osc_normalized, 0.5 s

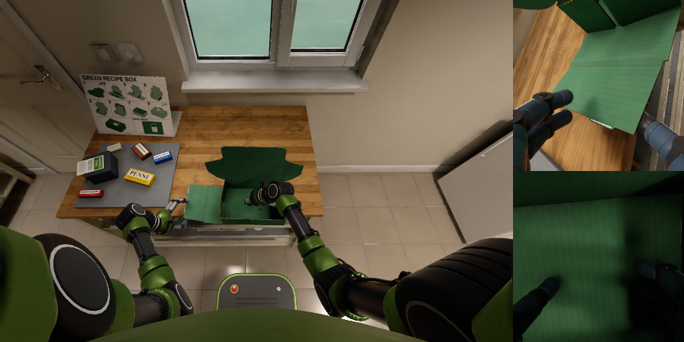R 465 -20 840, 17 -3 -98, -2 -100 3, 80, tips 0 -49 145, 12 47 147, -12 48 146. L 427 300 874, 65 -48 -59, -73 -17 -66, 53, tips 0 36 146, 12 -34 147, -12 -34 146. Base. Head 0 60. Camera 95 0 1772, 50 0 -86, 0 -100 0

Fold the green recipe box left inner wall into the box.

[0.000, 0.000, 0.000, 0.000, 0.000, 0.000, -0.37, 0.000, 0.000, 0.000, 0.000, 0.000, 0.000, 0.000, 0.000, 0.000, 0.018, -0.145, 0.296, -0.237, 0.235, 0.365, 0.16, 0.000, -0.003, -0.008, 0.000, 0.000, 0.000, 0.000, 0.000, 0.000, 0.000, 0.000, 0.000, 0.000, 0.000]
